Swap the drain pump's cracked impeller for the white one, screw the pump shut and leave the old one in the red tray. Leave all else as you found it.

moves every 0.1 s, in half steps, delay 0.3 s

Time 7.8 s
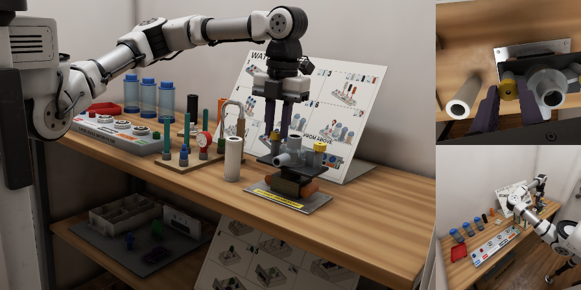C518 R536560463500600500592500461024e461512514

R500508500500382500500e498502501
R500508500500382500500e500506503
R500508500499382498500e498506504
R498508501499382498500e497500502
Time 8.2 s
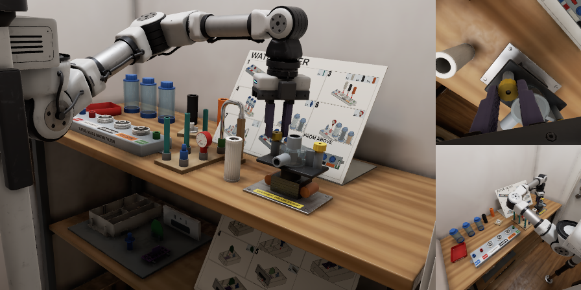C518 R536560463500600500592500540024e461512513

R498508501500382500500e500504503
R498508501500382500500e497496500
R500508500500382500500e500500500
R500508500500382500500e500500500
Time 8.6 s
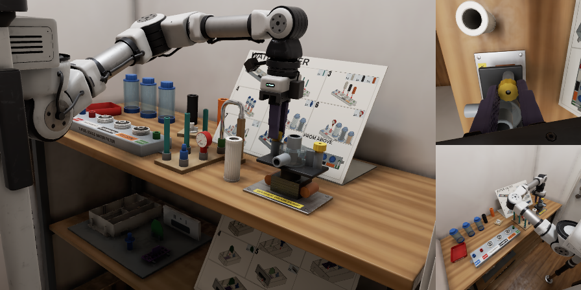C518 R536560463500600500543500590024e461512514

R500508500500382500500e500500500
R500508500500382500500e501506502
R499508498500382500500e499498498
R499508498500382500500e501506502
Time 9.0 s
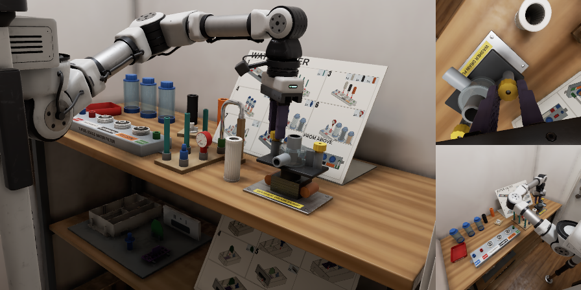C518 R536560463500600500454500589024e460511513

R499508498500384500500e500500500
R500508500500392500500e501502502
R500508500500404500510e502510503
R500508500500438500500e504514505
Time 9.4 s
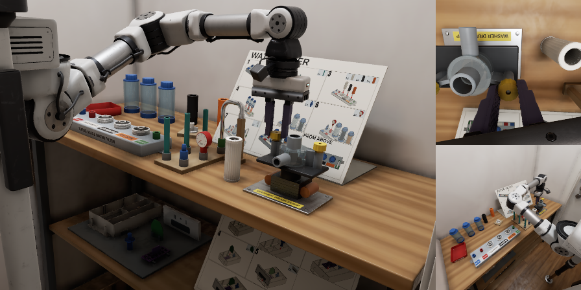C518 R536560463501600500407500537024e460511513

R500508500500472500500
hold
hold
hold
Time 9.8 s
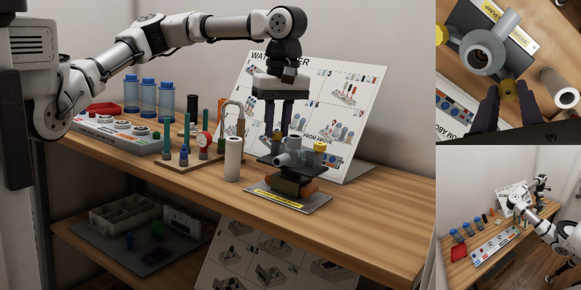C518 R536560463500600500404500473024e461512514

hold
hold
hold
R500498500500528500500
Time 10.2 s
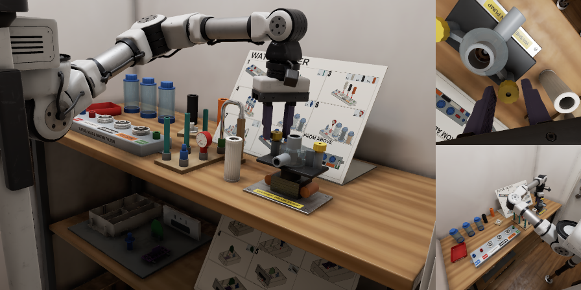C518 R536561463500600500404500472034e461513514

R500500500500558500500
R502500499498588501500
R502502499500606500500
R500500500500616500500
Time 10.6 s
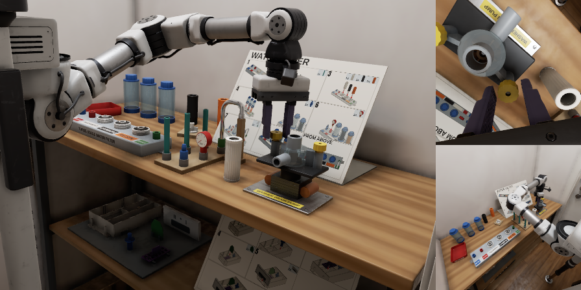C518 R536560463500600500400500490034e461514514

R500500500500618500500
R500500500501620502500e508518501
R500500500500620500500e503506500
R500500500500618500500
